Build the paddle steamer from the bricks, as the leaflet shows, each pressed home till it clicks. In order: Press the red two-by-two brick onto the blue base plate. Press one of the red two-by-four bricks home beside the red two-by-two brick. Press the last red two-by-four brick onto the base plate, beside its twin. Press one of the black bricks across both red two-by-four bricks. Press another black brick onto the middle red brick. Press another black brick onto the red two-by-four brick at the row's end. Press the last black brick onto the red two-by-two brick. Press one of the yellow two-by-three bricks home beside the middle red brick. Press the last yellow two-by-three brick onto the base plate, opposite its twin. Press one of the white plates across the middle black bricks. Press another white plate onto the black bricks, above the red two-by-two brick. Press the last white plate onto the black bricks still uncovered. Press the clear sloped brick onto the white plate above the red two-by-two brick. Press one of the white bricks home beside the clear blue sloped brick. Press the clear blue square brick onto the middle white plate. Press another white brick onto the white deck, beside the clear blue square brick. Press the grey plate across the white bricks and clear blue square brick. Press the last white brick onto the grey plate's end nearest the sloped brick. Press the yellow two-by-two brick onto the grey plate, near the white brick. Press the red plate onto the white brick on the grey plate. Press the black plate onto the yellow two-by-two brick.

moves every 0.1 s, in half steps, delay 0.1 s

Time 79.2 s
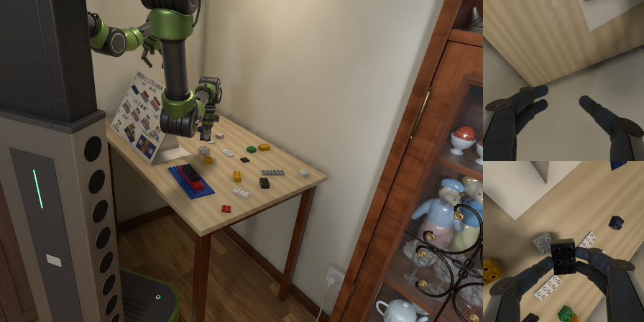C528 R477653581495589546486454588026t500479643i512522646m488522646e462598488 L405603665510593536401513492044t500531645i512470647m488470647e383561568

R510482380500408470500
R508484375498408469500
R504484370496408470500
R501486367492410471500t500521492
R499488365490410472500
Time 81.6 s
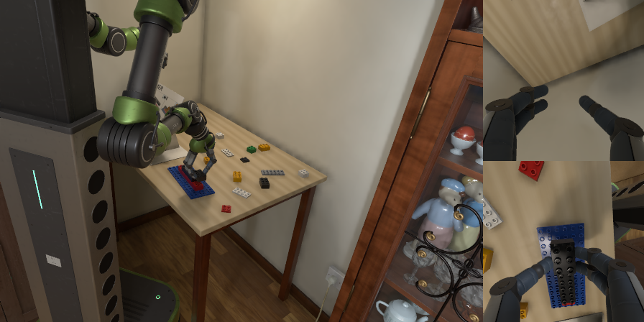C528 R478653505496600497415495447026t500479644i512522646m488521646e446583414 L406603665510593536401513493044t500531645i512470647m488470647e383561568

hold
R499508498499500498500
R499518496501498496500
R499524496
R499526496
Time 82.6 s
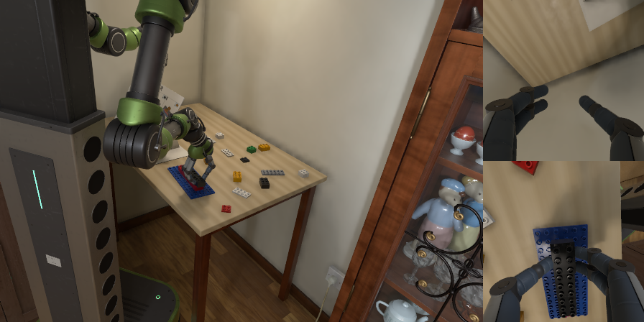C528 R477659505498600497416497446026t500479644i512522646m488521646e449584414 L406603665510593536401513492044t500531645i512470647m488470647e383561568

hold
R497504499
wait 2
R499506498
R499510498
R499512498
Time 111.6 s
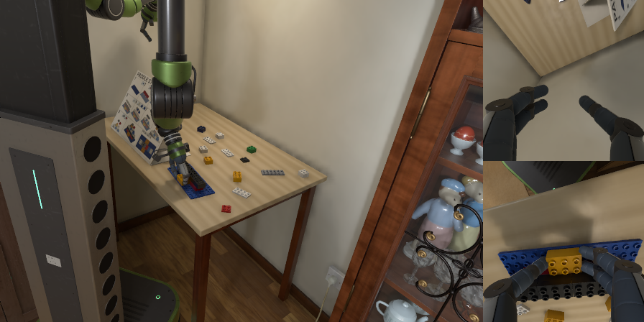C528 R461665512516598510448500585041t500472644i512530646m488530646e463568449 L405572665510593536401513492044t500531645i512470647m488470647e383530568

R502522499496500506500
R501522497497500505500t500526491i500480495m500480495
R501524497
hold
hold
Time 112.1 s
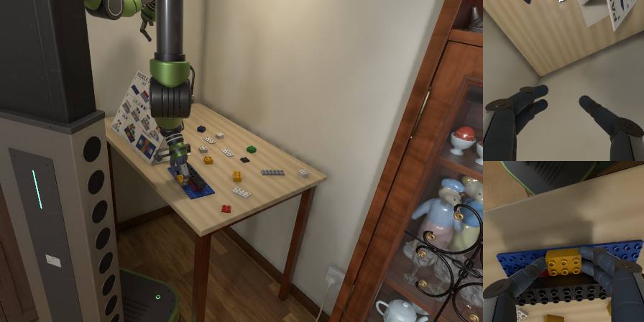C528 R461666512513599509448499585041t500471644i512529646m488529646e462568450 L405572665510593536401513493044t500531645i512470647m488470647e383530568

hold
R501516497
R501510497
R499504498
R499498498t500520495i500485497m500485497
R499498498t500507498i500495499m500495499
Rt500499500i500500499m500501500
Rt500498500i500502500m500502500
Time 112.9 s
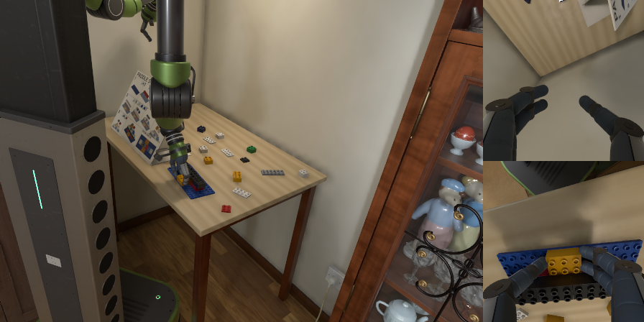C528 R461666512512599508448499585042t500471644i512530646m488530646e462568449 L406572665510593536401513492044t500531645i512470647m488470647e383530568

Rt500497500i500502500m500503500
Rt500497500i500503500m500503500
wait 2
R499498498
R499494498
R499488498t500499500
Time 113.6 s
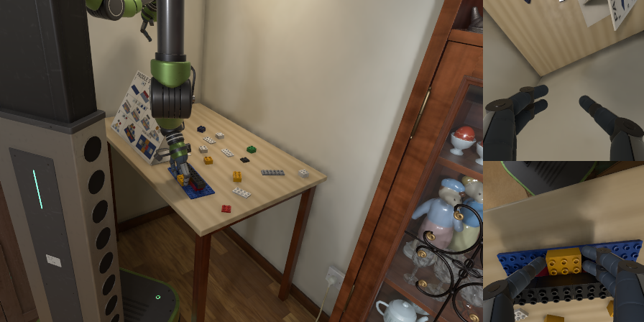C528 R461666512512599508448499585051t500466644i512534646m488534646e462568449 L406572665510593536401513492044t500531645i512470647m488470647e383530568

R499474498t500498501i500501500
R499462498m500501500
R499450498t500498501
R502444499498500501500t500497501i500503501m500503501
R523448507496510506500
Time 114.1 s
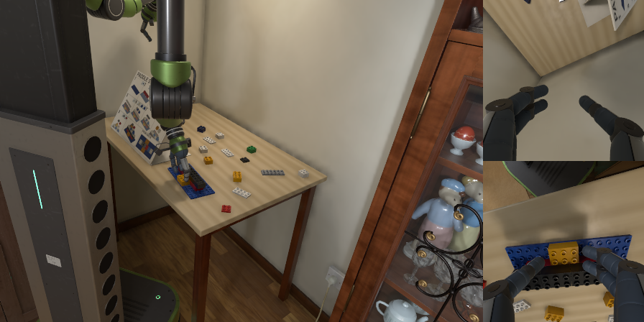C528 R461659512512599508448499585054t500464645i512535646m488535646e463567447 L406572665510593536401513492044t500531645i512470647m488470647e383530568

R553456518491520511500
R587470532491528516500i500501500
R613478542489532518500
R631488544489532518500
R642496545491532518500
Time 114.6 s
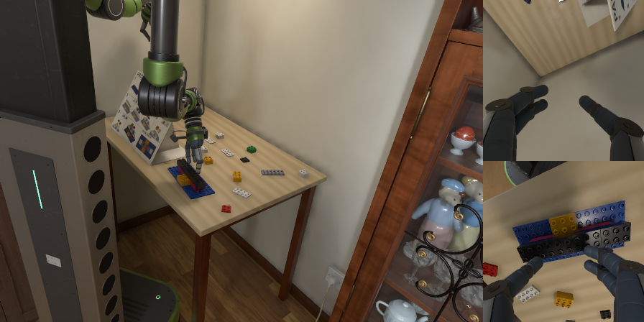C528 R475652518503600501461500592058t500462646i512537647m488537647e457568450 L405572665510593536401513492044t500531645i512470647m488470647e383530568

R644504544493530517500
R644510544493530517500
R637516542494530519500
R625518540496530518500
R599518530497526516500
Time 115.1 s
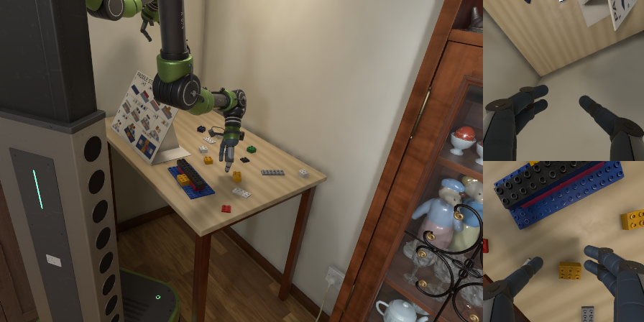C528 R503654527489599497482501598058t500462646i512537647m488537647e462569473 L406572665510593536401513493044t500531645i512470647m488470647e383531568

R570514521498522511500
R537510511
hold
hold
R499498498500500500500
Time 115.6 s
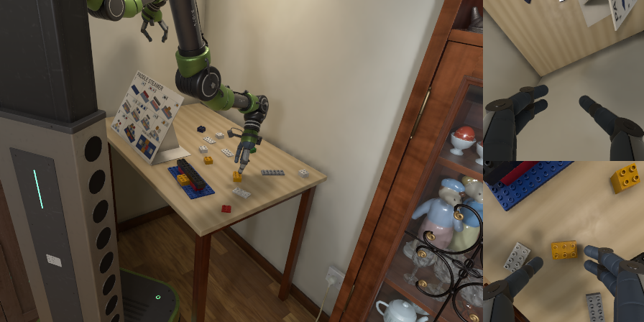C528 R514656530481598497493501600058t500462646i512537647m488537647e474566487 L406572665510593536401513493044t500531645i512470647m488470647e383531568

hold
hold
hold
R498514501
R496528501
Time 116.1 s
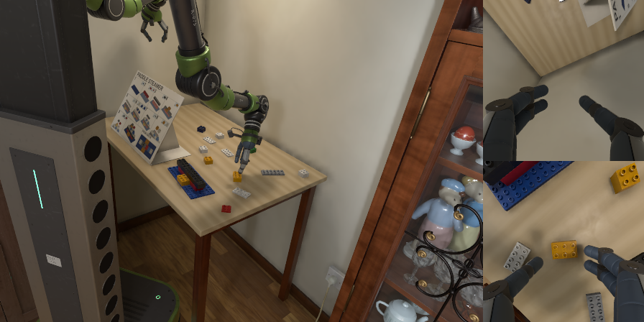C528 R515656530481598497493502600058t500462646i512537647m488537647e475566487 L406572665510593536401513492044t500531645i512470647m488470647e383531568

R496540501
R497542499
R499538498
R499532498t500503500i500496500m500497500
R500520500t500506499i500495499m500495499
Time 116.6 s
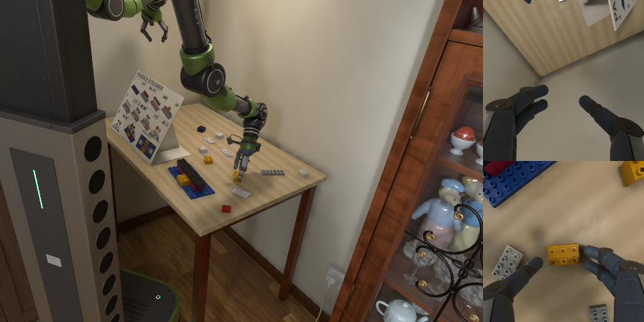C528 R514664531481598497493502600058t500462646i512537647m488537647e478564491 L406572665510593536401513492044t500531645i512470647m488470647e383531568

R497512499t500503500i500497500m500497500
Rt500508499i500494499m500494499
Rt500499500i500500501m500500501
Ri500501500m500501500
Rt500499500i500496500m500496500
Rt500500501
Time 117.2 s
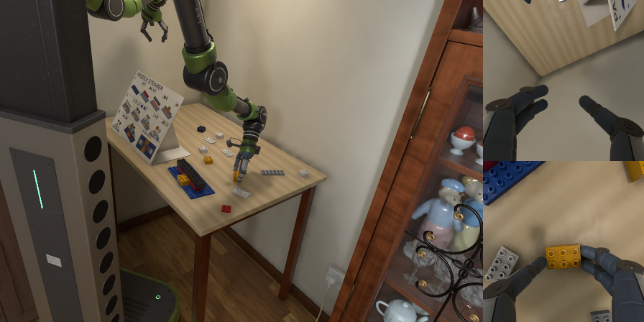C528 R514667531481598497493502600049t500467645i512533647m488533647e479563493 L406572665510593536401513493044t500531645i512470647m488470647e383531568

Rt500500501i500495500m500495500
Rt500499500i500495500m500495500
Ri500501500m500495500
Rt500505499i500497500m500497500
Rt500517496i500490498m500491498
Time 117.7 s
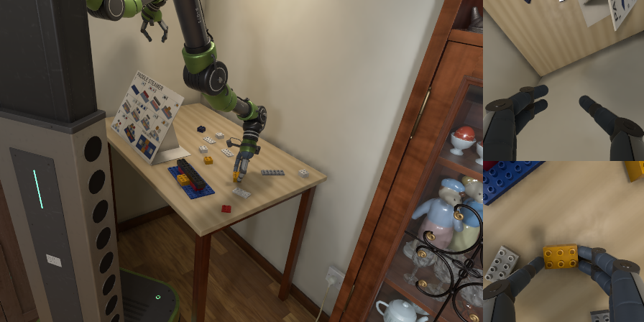C528 R514667531481598497493502600046t500465646i512528647m488527647e479563493 L406572665510593536401513492044t500531645i512470647m488470647e383531568

Rt500527492i500482495m500484495
Rt500528490i500480493m500480493
Rt500527491i500478493m500478493
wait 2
R499494498
R499486498
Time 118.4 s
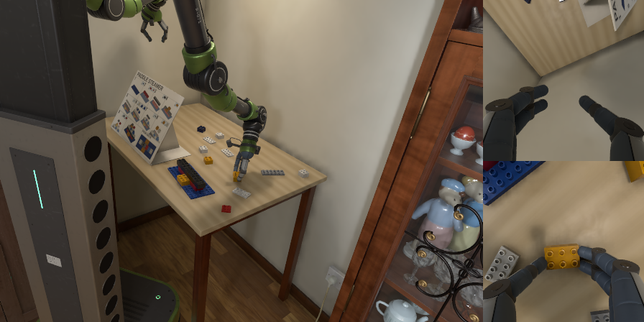C528 R514667531481598497493502600041t500469644i512528647m488528647e479563493 L406572665510593536401513492044t500531645i512470647m488470647e383531568

R499472498
R495460497500498500500
R477456495500490500500
R456456489502478499500
R427458483503468501500
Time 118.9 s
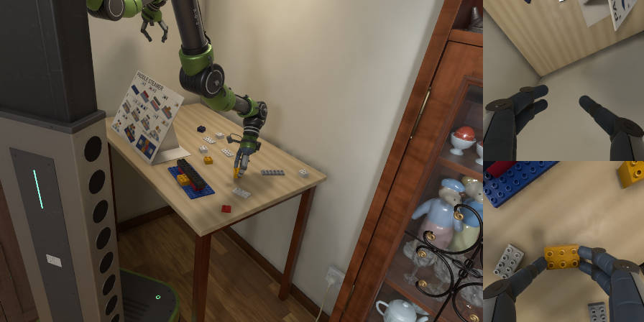C528 R514661531481598497492501600041t500469644i512528647m488528647e476565490 L406572665509593536401513492044t500531645i512470647m488470647e383531568

R404458478503464501500
R385462473503462501500
R381468473503462501500
R383476472503462501500
R392486475503464501500
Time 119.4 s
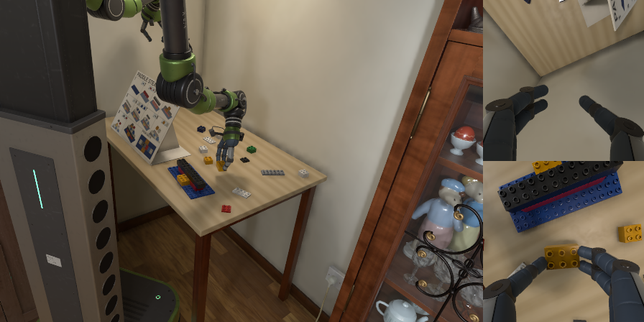C528 R495654527482598494468500595041t500469644i512528647m488528647e462569474 L406572665510593536401513492044t500531645i512470647m488470647e383531568

R413496479503468501500
R435504484503474501500
R461506490501482502500
hold
hold
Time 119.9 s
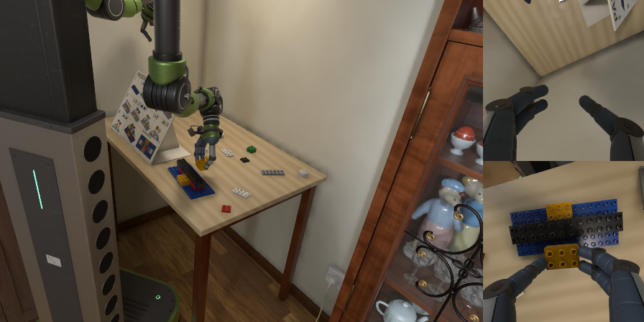C528 R479653523484598492449499586041t500469644i512528647m488528647e457570464 L406572665510593536401513492044t500531645i512470647m488470647e383530568

R499500498501500502500
Rt500525492m500477492
hold
R499498498
R497506499
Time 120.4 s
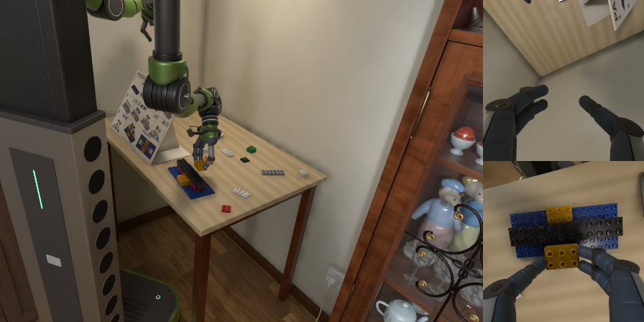C528 R478653523483598492448498585041t500469644i512528647m488527647e457570463 L406572665510593536401513493044t500531645i512470647m488470647e383530568

R498518501502498499500
R499530503
R500538500
R499538498
R499536496
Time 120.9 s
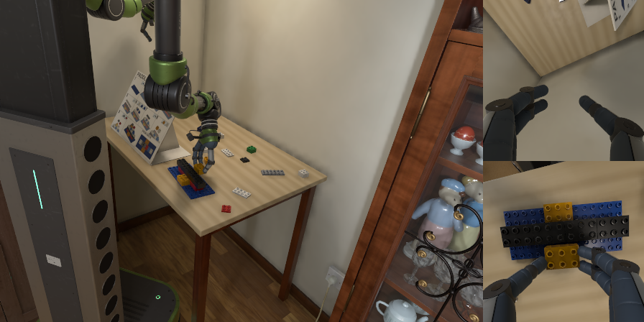C528 R478658523483598492447498585041t500469644i512528647m488527647e458570465 L406572665510593536401513492044t500531645i512470647m488470647e383531568

R497528497
R495522497
R495516497
R497512497
R497508497
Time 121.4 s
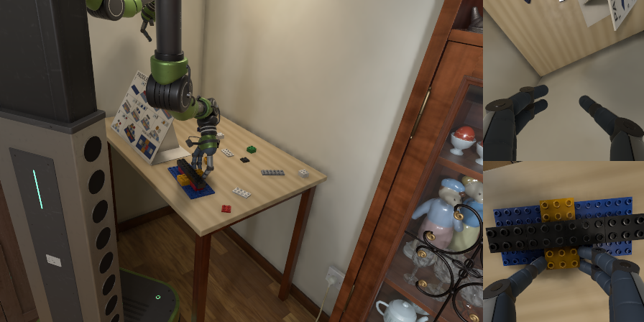C528 R477663523483598492447498585041t500469644i512528647m488527647e458570467 L406572665510593536401513493044t500531645i512470647m488470647e383531568

R499508496
hold
R499504498
hold
hold
hold
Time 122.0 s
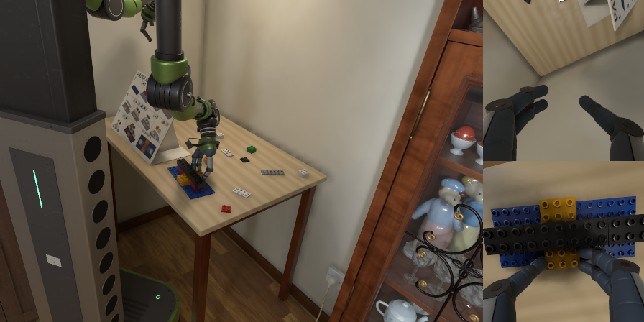C528 R477664523483598492447498585041t500469644i512528646m488527647e458570467 L406572665510593536401513492044t500531645i512470647m488470647e383530568

R499504498t500525493i500477492
R499508498501500497500
R497512497503500495500
R496518495504500494500
R496520495504500494500
R498522494504500494500
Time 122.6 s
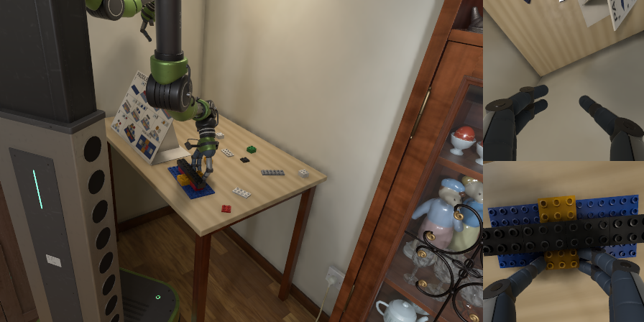C528 R477665523485599493447498585041t500469645i512527646m488527646e458570467 L405572665510593536401513492044t500531645i512470647m488470647e383530568

R498522494t500527491i500480494m500479494
R498522494503500497500
hold
hold
hold
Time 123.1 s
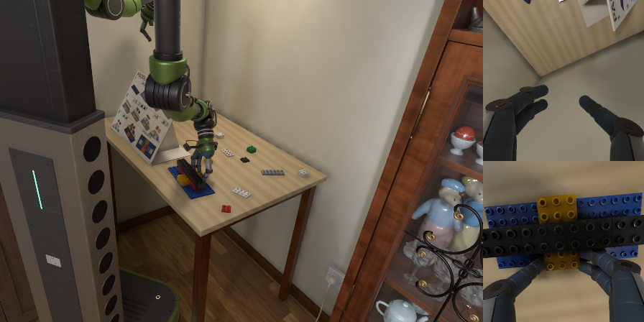C528 R477666523488599495447498585041t500469644i512527645m488527646e458570466 L405572665510593536401513492044t500531645i512470647m488470647e383530568

R499514496
R499506496
R499500498
R499496498t500520495i500484497m500484496
R499496498t500507499i500494499m500494499
Rt500499500i500501500m500501500
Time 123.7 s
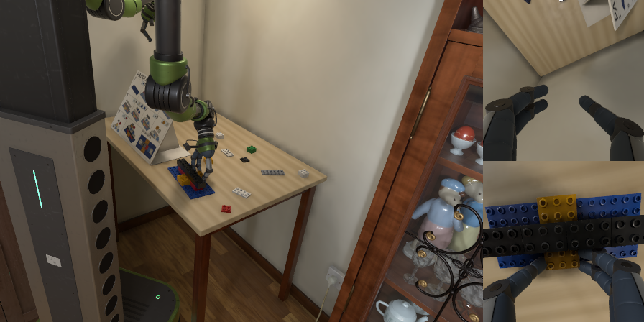C528 R477665523488599495447498585042t500469644i512528646m488527647e458570465 L406572665510593536401513493044t500531645i512470647m488470647e383530568

Rt500498500i500502500m500502500
Rt500497500i500503500m500503500
Rt500497500i500503500m500503500
Rt500497500
Rt500499500i500503500m500505500
Rt500499501i500503501
hold
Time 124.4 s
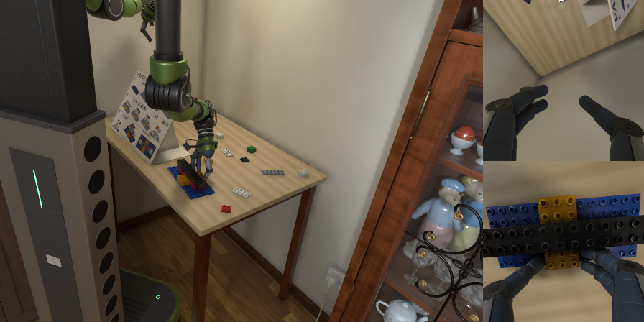C528 R477665523488599495447498585052t500464644i512533646m488533647e458570465 L406572665510593536401513492044t500531645i512470647m488470647e383531568

R499498498i500502500
R499494498
R499488498i500501500
R499474498
R499460498
R499450498
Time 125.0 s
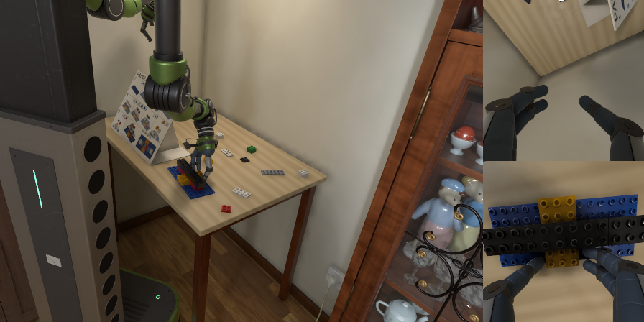C528 R477663523488599495447498585055t500463645i512535647m488535647e458570464 L406572665510593536401513492044t500531645i512470647m488470647e383530568

R499444498
R499444498
R499450498
R499466498
hold
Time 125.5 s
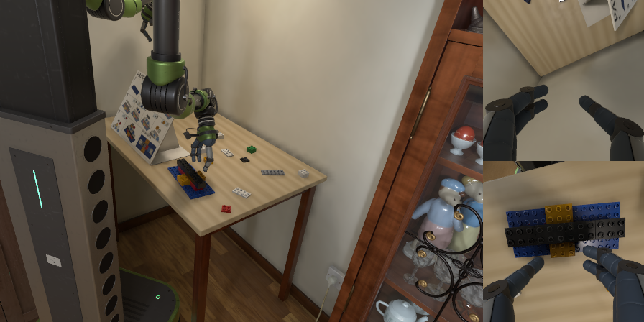C528 R477653523488599496447498585055t500463645i512536647m488535647e457570460 L406572665510593536401513492044t500531645i512470647m488470647e383530568

hold
hold
hold
Rt500498501i500502501m500502501
Rt500488503i500511502m500512502
Rt500477503i500522502m500523502
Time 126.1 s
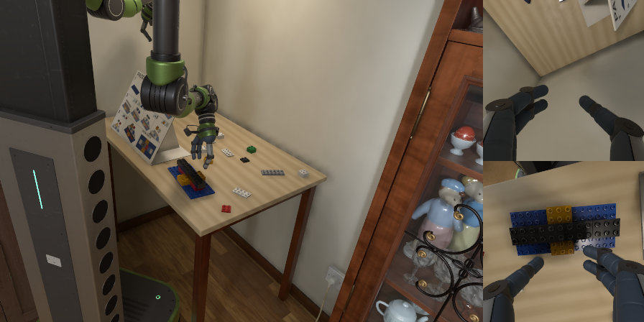C528 R477651523488599495447498585057t500462646i512537647m488536647e457569460 L406572665510593536401513492044t500531645i512470647m488470647e383530568

Rt500469501i500533500m500533500
Rt500472498i500525499m500525499
Rt500482497i500518497m500518497
Ri500508498
hold
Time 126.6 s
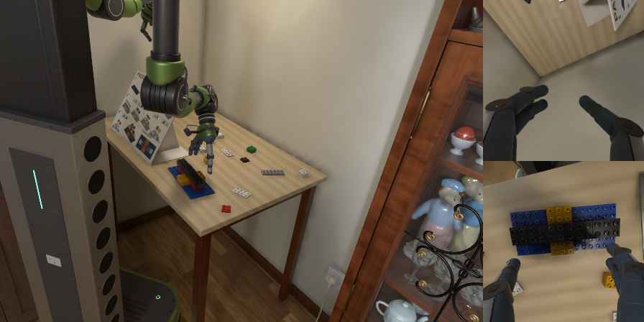C528 R477651523488599495447498585126t500426646i512571648m488571648e457569460 L406572665510593536401513492044t500531645i512470647m488470647e383530568

hold
R505500496499504498500t500508500i500492500m500492500
R512502492501510497500t500512500i500488500m500488500
R523506488501518497500
R530508483503526497500t500509499i500490499m500490499
R536510481503532497500t500510499i500490499m500489499
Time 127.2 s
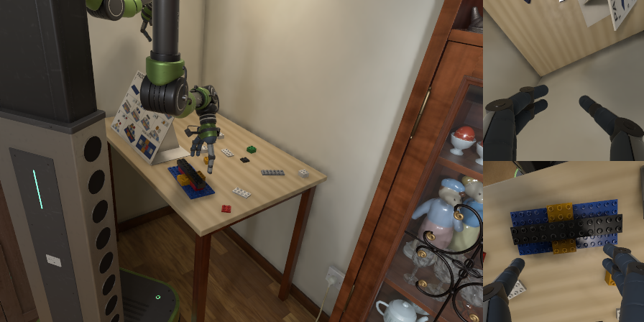C528 R479651522489599496451498587110t500436646i512563647m488563647e456569460 L406572665510593536401513492044t500531645i512470647m488470647e383530568

R540508480503534495500t500510500i500489500m500489500
R542508480503534495500t500511500i500488500m500488500
R542508481502534493500t500511499i500487497m500487496
R542510481502536493500t500511496i500488494m500488493
R542510481500536494500t500511491i500487487m500487486
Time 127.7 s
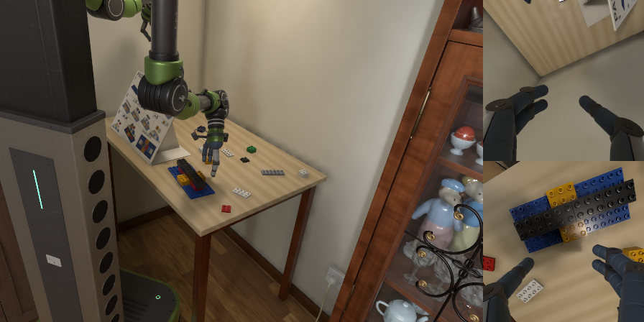C528 R487653519491600500472497596079t500450646i512547646m488546646e455569460 L406572665510593536401513493044t500531645i512470647m488470647e383530568

R542510480500536494500t500513485i500488487m500488488
R542508481500536494500t500512487i500489490m500489491
R542510480499536496500t500511492i500490495m500490496
R542510480499536496500t500510497i500492498m500492498
R542510480499534496500t500506497i500496498m500497498
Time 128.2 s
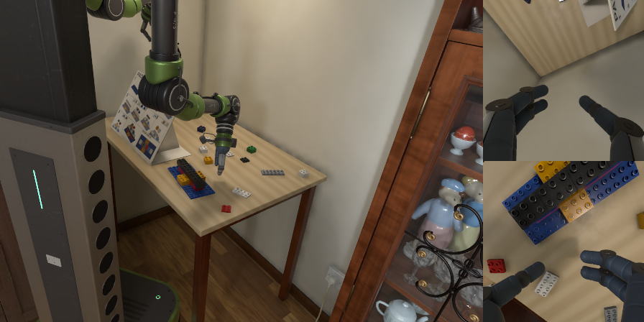C528 R496655515495600502497498600042t500469630i512528631m488528631e455570462 L406572665510593536401513493044t500531645i512470647m488470647e383530568

R542510481499534496500t500503500i500497500m500497500
R542510481499536496500t500504498i500497499m500497499
R542508480499536496500t500509496i500493498m500493498
R541508478499536496500t500502500i500499500m500499500
R542508480499536496500t500499502i500501501m500501501
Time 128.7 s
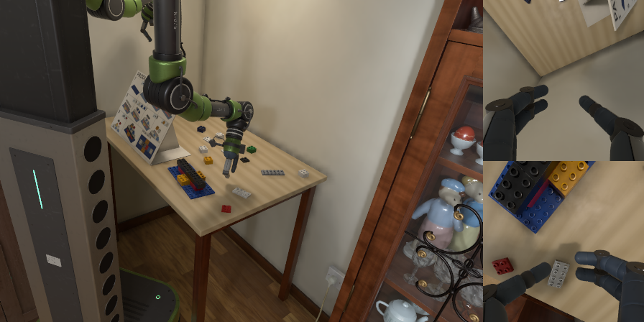C528 R505658512498600502522498598027t500478628i512521630m488521629e458570466 L406572665510593536401513493044t500531645i512470647m488470647e383530568

R540508480497536497500m500503502
R540508480497536499500
R538506481497534499500
R536504481497532499500
R528502484499524498500
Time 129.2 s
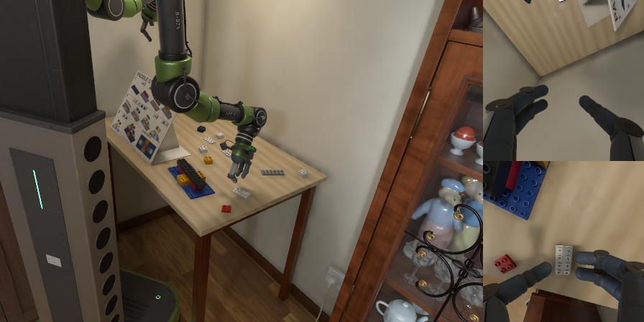C528 R513660508500600501545499589028t500477630i512522630m488522631e462570470 L406572665510593536401513493044t500531645i512470647m488470647e383531568

R521502489499518498500
R512500492500510500500
hold
R501498497
hold
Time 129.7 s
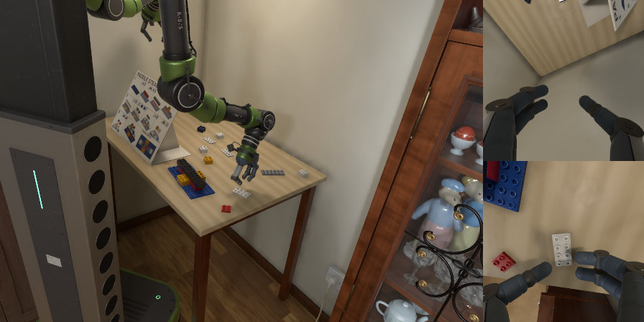C528 R518660506500600500556500583028t500477630i512522630m488522631e465569472 L406572665510593536401513493044t500531645i512470647m488470647e383531568

hold
R497514499t500501500i500499500m500499500
R498530501500502500500t500503498i500498499m500498499
R498542501t500501500i500499500m500499500
R500544500t500503499i500498499m500498499
R499538498t500504498i500497499m500497499
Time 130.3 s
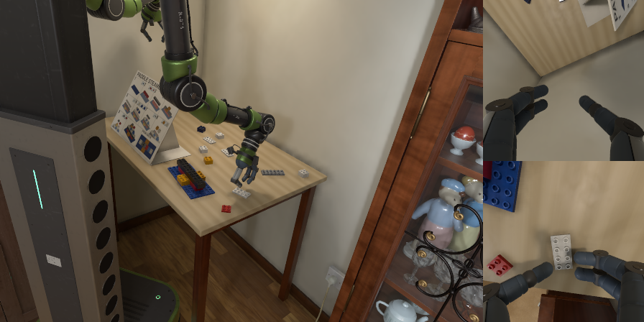C528 R518664506500600500557500582025t500479629i512521630m488521630e466569473 L406572665510593536401513492044t500531645i512470647m488470647e383531568

R499530498t500501500i500500501m500499500
R497520497t500502500i500499500m500498500
R497512499t500499502i500501501m500500501
Rt500502500i500498500m500498500
Rt500500501i500499500m500500501
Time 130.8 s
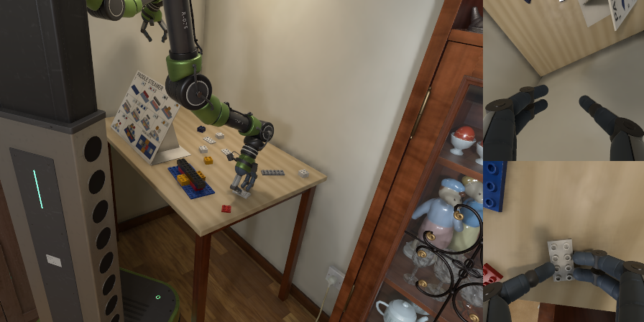C528 R518670506500600500557500582021t500481629i512520630m488519630e469569475 L406572665510593536401513493044t500531645i512470647m488470647e383531568

Rt500503499i500498499m500498499
R499498498t500503500i500496500m500496500
Rt500504500m500495500
Rt500504501i500496501
Rt500499500i500496500m500501500
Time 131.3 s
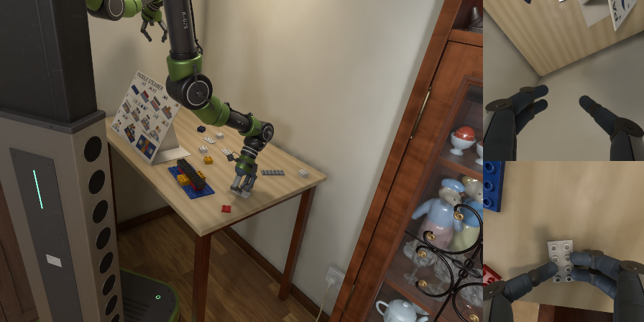C528 R518671506500600500557500582015t500484629i512516630m488516631e470569475 L406572665510593536401513492044t500531645i512470647m488470647e383531568

Rt500501499i500499499m500499499
Rt500503497i500498498m500497498
Rt500506497i500498498m500496498
Rt500503498i500499499m500498499
Rt500504498i500498499m500497499
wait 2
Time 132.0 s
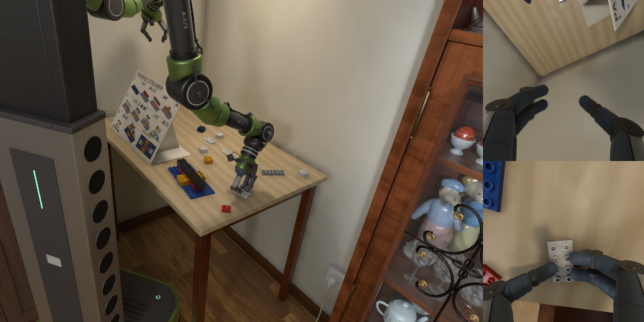C528 R518671506500600500557500582015t500484629i512516630m488516630e470569475 L406572665510593536401513493044t500531645i512470647m488470647e383531568

R497494499
R497488499
R497474499
R497462499500496500500
R494458500500480500500
R485462501500458500500
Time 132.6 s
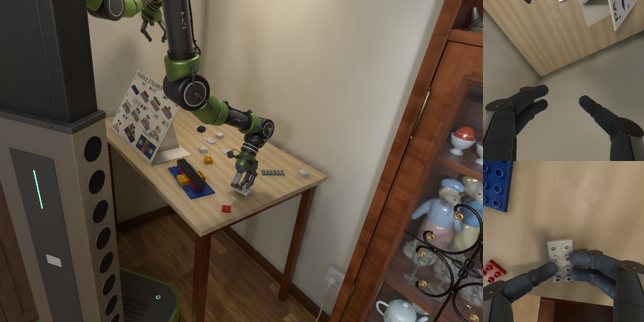C528 R518666506500600500556500583015t500484629i512516630m488516630e468569474 L406572665510593536401513492044t500531645i512470647m488470647e383531568

R474464505500434500500
R463464508500418500500
R451464512500408500500
R443466513499404498500
R437470513499402498500
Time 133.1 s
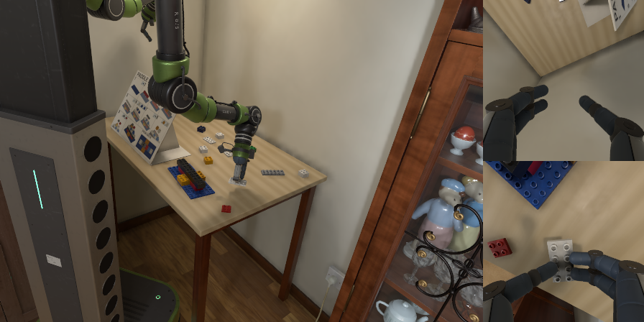C528 R512659508500600500510500600015t500484629i512516630m488516630e460570468 L406572665509593536401513492044t500531645i512470647m488470647e383531568

R431474515500402500500i500497499
R427478516500402500500
R424480519500402500500t500505498
R422484520500402500500i500497498m500496498
R422486518500402500500
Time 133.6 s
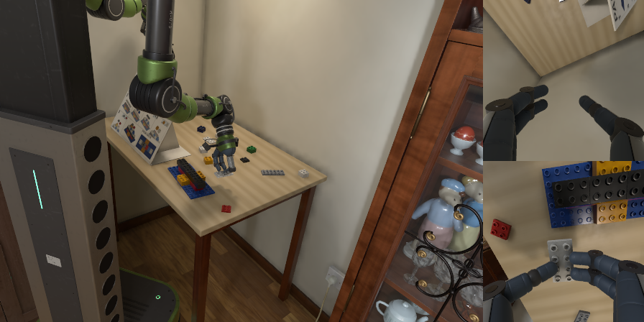C528 R498654511500600500444501583015t500484629i512516631m488516630e452569455 L406572665510593536401513492044t500531645i512470647m488470647e383530568

R422492518500402500500t500505497i500496498
R422494518501402502500
R422498518501402502500
R425500517501402502500
R430504517501402502500
